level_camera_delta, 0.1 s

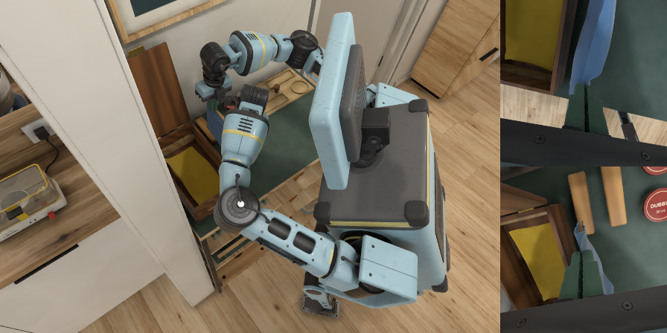R -126 883 792, -12 99 -2, 79 11 60, 2. L -17 885 643, -13 99 3, 80 9 59, 2. Base. Camera 1918, 0 85 53, 100 0 0

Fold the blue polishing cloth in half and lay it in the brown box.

R500500500500500500498 L500500499500500500498 B500500500
